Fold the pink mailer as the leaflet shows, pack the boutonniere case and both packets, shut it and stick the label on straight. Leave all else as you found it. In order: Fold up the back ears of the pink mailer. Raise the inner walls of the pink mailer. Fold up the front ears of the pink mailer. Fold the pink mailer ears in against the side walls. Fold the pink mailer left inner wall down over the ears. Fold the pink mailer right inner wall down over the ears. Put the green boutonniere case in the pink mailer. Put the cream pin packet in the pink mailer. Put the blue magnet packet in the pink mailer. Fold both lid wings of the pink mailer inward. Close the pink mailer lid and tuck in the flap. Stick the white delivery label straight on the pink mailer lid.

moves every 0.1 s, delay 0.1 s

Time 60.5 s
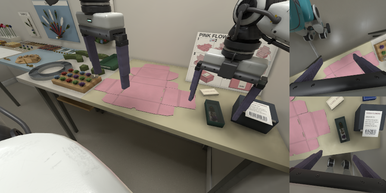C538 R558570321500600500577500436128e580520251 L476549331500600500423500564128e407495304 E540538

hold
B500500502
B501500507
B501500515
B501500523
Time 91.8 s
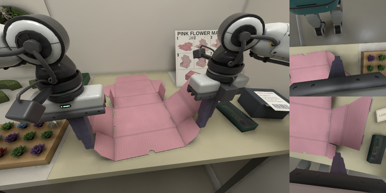C537 R549578312501600500598499522000e617524285 L464577293500600499402499478000e396514264 E490537

R517524504 L482524496
R507524501 L493524499
R496519499 L504520501
R491509498 L510509502
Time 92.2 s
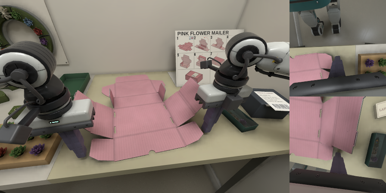C536 R555587314500600500598500522000e622529281 L458587292500600500402500478000e389520261 E490537

R490500498 L511499502
R492490498 L508490502e508491504
R492485498 L507485502501500499500
R490483498499500503500e496491502 L510483502501500497500
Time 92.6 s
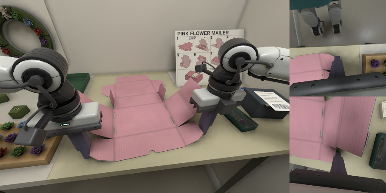C536 R552588313500600500598499522000e620529283 L461588293500600499402500478000e392519264 E490537

R488484498499500505500 L512484502501500495500
R492490499499500504500 L508490502501500496500
hold
hold
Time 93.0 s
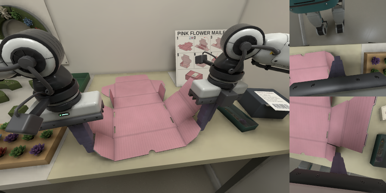C536 R548581312496600499598504522000e619526284 L465581294505600501402505478000e393517263 E490537

L500500500
R498499499500500501500 L502499501500500499500
R488495497499500506500 L512495503501500494500
R476491495498500511500 L523491505503500489500
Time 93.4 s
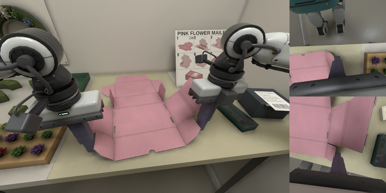C537 R548581312495600499598505522000e619526284 L465581294505600501403505478000e393517263 E490537

R469493494497500513500 L531493507503500487500
R466498493497500513500 L534498507503500487500
R467506493497500512500 L534506507503500488500
R469513493498500510500 L531513507502500490500e505510508
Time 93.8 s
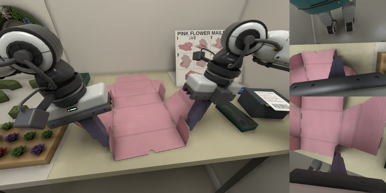C536 R535578309477597495595523521000e618527285 L478578297523597505405524479000e393520265 E490537

R475518494499500507500 L525518505501500493500
R482521496499500504500 L518520504501500496500
R490517498e497502503 L510517502
R496508499e499500501 L504509501
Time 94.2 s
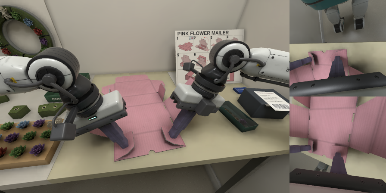C536 R524586307467594493592533520000e617531287 L489585299533594507408534480000e396525268 E490537

R500493500e501498499 L500493500
R502479500e499492499 L498479500
R504464501501500497500 L496466499499500503500
R504459503501502494540 L495463496499500506500
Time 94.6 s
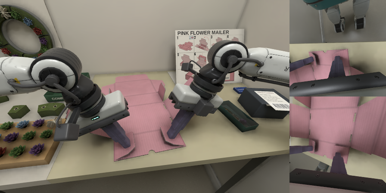C537 R524583307467594492592534520000e616529287 L489583299533594507408534480000e396523268 E490537

R498471509496513495540 L494473487498500508500
R491485515491524498540 L492485477498500509500
R488494519489530500540 L491496469498500510500e507481497
R487497521489533501538 L490506467497500511500
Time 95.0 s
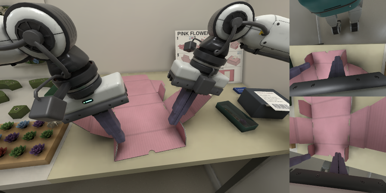C536 R523570310472596492596528501012e611523291 L487571294523597505405523479000e400515268 E490537

R486498522489534501500e489494506 L490520473497500510500
R486499522488533501500e490493505 L491529482498500508500
R485500521488533501500 L494521491499500505500
R483504519488533501530 L498507497
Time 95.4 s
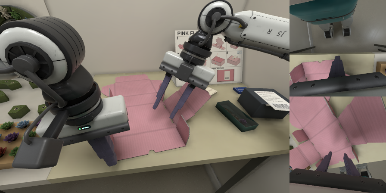C536 R517569318467594491586526456050e606520294 L483577283510599502403510478000e402511269 E490537

R478515514487532502500
R473527510486532503500
R469534508485532504500
R470534507486529505500
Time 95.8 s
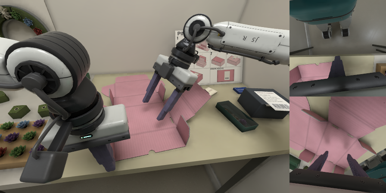C536 R509574326461591490554514417080e600522298 L482580281507600502403507478000e403512269 E490537

R482522504491518503500
hold
R499500500
R500499500501500501500
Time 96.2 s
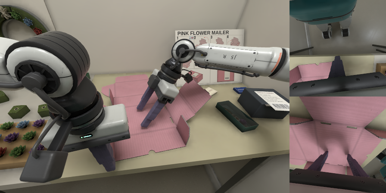C537 R499585328453588489522499402080e597527300 L482580281507600502403507478000e403512269 E490537

hold
hold
R500507500 L499500503
R500514500 L498500506
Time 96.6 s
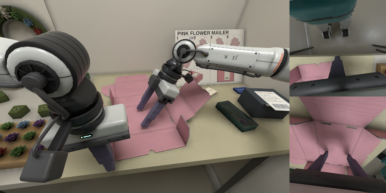C536 R499585328453587490522500402080e597527300 L482580281507600502403507478000e403512269 E490537

R500516500e499503501 L498501508
R500515500 L497500508
R500516500 L497500511
L497498514
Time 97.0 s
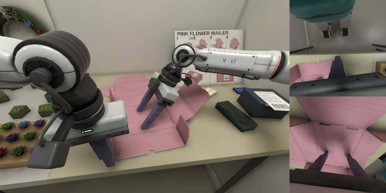C536 R499588328452587490522500402080e597528300 L481580284507600502403507478000e402513270 E490537

L496490517
L496483520
L495481526
L494484531
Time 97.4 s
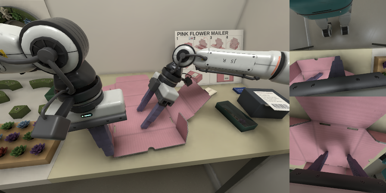C536 R499588329451587490521500402079e598528301 L480576290507600501403507478000e402513270 E490537

L494489535501500500500e506496502
L495494537
L494501536
L495508532
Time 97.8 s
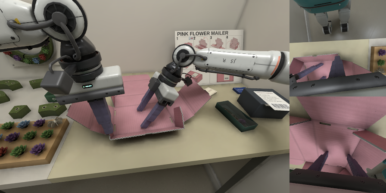C536 R499588329451587490521500402079e597528301 L478570301507600501403507479000e405511271 E490537

L495512525
L496511518
L496494508
L494477505500500500500
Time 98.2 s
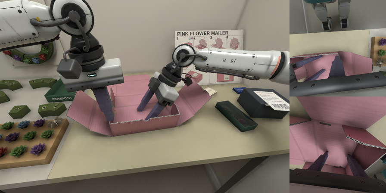C536 R499587329451587490521500402079e597528301 L476570313507600502403508478000e407513273 E490537

L491475522504499499500
L488486541507499498500
L487493552508500498500e506499503
L487497555508500499500
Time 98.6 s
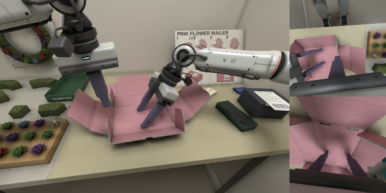C536 R499587329451587490521500402079e597528300 L472562322508599507403510478000e408511273 E490537

L487501556508499500500
L487506557508499502500
L488509557508499504500
L490512555508499505500
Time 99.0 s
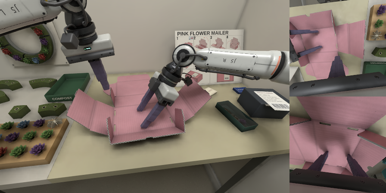C536 R499587329451587490521500402079e598528300 L466562346508598518403512479000e415513277 E490537

L492520545505499505500
L494527534503500504500
L497535520500500502500
L500538508497500500500
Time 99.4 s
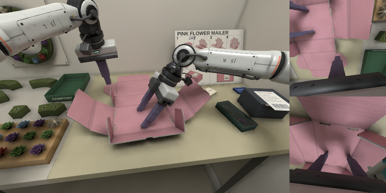C536 R499587329451587490521500402079e598528300 L463568363503597524403508478000e427518283 E490537

L503524496
L504506487501500500500
L505493480503500500500
L507488477503500501500
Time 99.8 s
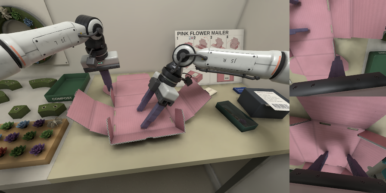C536 R499587329451587490521500402079e598528300 L463578365501597524403507478000e426522283 E490537

L509486472504501501500
L510487468505501501500
L511493465504500501500e478484484
L512499465504500501500e482487486
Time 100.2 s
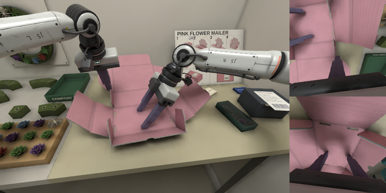C536 R499588328452587489522500403079e598528300 L465570355499594535403507478000e414515278 E490537

L512506466504500501500
L510511469504500501500
L507515476503501501500
L504517484501501501500
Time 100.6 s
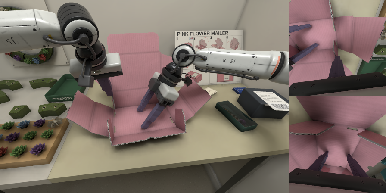C536 R499588329452587489522500403079e597528301 L469568342497589545403508478000e408511272 E490537

L501514492
hold
hold
hold
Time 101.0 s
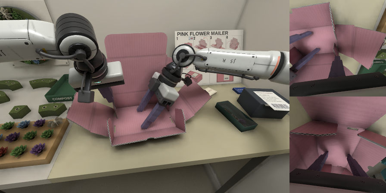C536 R499588329452587489522500403079e597528301 L471571337497588547403508479000e406511271 E490537

R504495497501502498460
R509474494503502497460
R516455494507503497460
R522453494508504495500 L498508500500499501500
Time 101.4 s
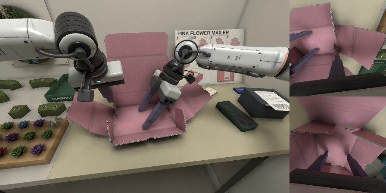C536 R501583327454588491521501402080e599525299 L471570337497589546403508479000e406510271 E490537

R526457495507504494470
R530463496507503494500e516479481
R538476497506502494500e522487478
R545490498505502494500
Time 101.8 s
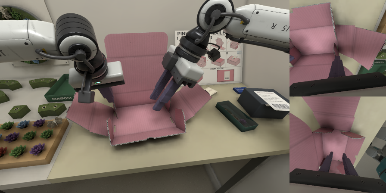C536 R510565324459591504516511402040e607515291 L471571337497588547403508479000e406510271 E490537

R544501499504501495500
R536507500503501496500
R520514501
R506519502500500498500
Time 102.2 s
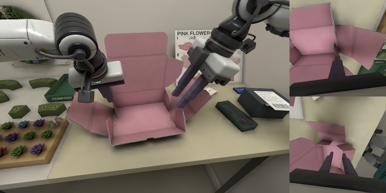C536 R530562324467593513514519403038e618516282 L471570337497588547403508479000e406510271 E490537

R499515505
R498510509
R496511517
R495513524
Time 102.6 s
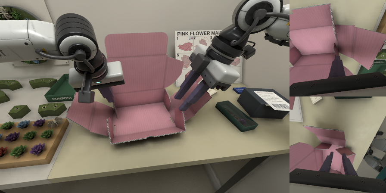C536 R532565326468594514514519403037e618518282 L471571337497588548403508479000e406510271 E490537

R493517528e487500513
R493521529e486501514
R494524525e488503512
R496524520e491506510
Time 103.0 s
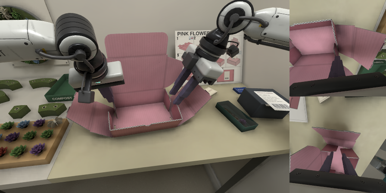C536 R529569337467594513514518403037e613518288 L471571337497588547403508479000e406510271 E490537

R498520511
R499515503 L498505500
L499494497498500500500
R500514501 L498480492497500499500
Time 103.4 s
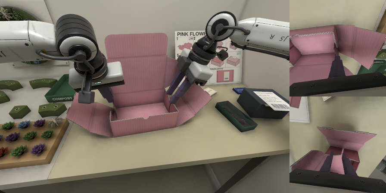C536 R528573342467594513514519403036e610519290 L471571337497588548403508479000e406511271 E490537

L490468485494501495500
L480466478490502491520
L470475477490500487500
L464485479492496486500
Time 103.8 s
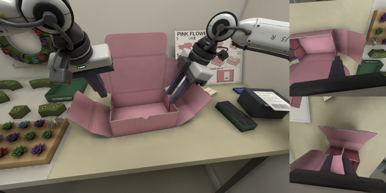C536 R527573342467593515514520403036e611519290 L466559330504592540403513479000e400508265 E490537

L458497482495493486500
L455505484497490485500e460521458
L453509485497489485500
L456507486497490486500
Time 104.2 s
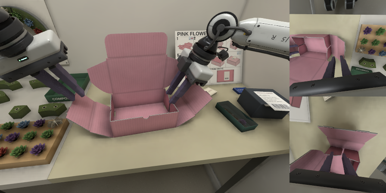C536 R527573342467593515514520403036e611519290 L449556321521592534411532469020e382516249 E490537

L473505492498494492500
hold
hold
L500501502
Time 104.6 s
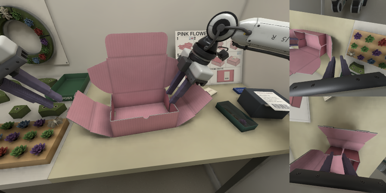C536 R527572342467593515514520403036e611519290 L436557317530589535419543460020e374523237 E490537

L500504502499500499500
L503515504500501496500
L507526506502502494500
L516523507503504497500
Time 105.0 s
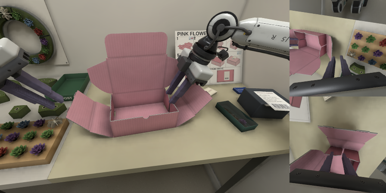C536 R527572342467593515514520403036e611519290 L437558317531589534420544460020e373524237 E490537

L524511508503505501515
L526498511503505505500
L524489513505505507540e514483522
L522487517507504508500
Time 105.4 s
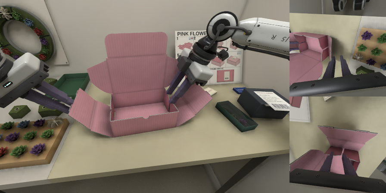C536 R527572342467593515514520403036e611519290 L446565320534587536417546468027e375525241 E490537

L521490520509504509531
L523497522512502507500
L525504522514501504500
L521510518512499500500
